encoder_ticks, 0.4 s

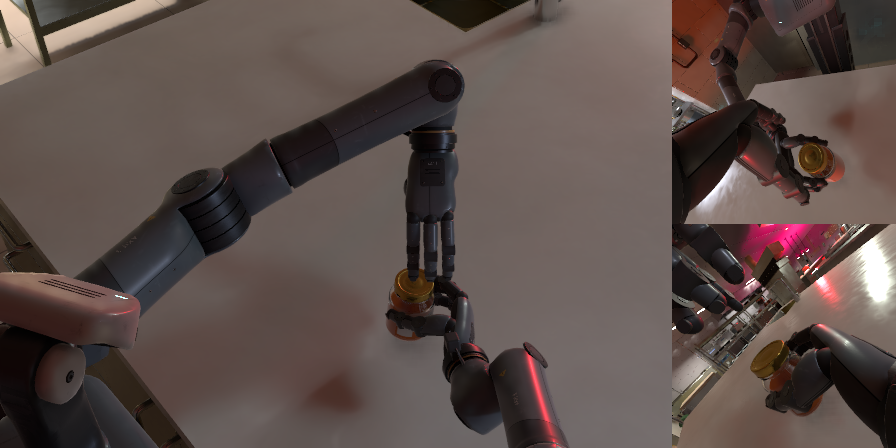R joints 76 26 -92 59 -134 -22 -55, 626 183 100, -19 97 -17, 98 19 0, 62, tips 16 8 124, 27 86 125, 6 87 125, -16 87 121. L joints 83 36 -48 45 109 -115 -98, 636 173 222, 2 1 -100, 68 73 2, 96, tips 17 13 122, 29 -106 123, 6 -107 125, -18 -107 121. Torso joints 725. Camera -39 -511 1153, 45 58 -68, 76 -65 -5
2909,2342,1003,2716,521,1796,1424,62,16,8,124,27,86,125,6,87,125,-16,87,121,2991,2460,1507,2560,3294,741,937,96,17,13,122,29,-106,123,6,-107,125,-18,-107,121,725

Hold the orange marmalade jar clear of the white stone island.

2911,2343,1002,2718,521,1795,1425,47,21,41,119,26,68,124,6,78,123,-16,83,121,2988,2464,1508,2568,3295,743,942,96,17,13,122,29,-106,123,6,-107,125,-18,-107,121,725
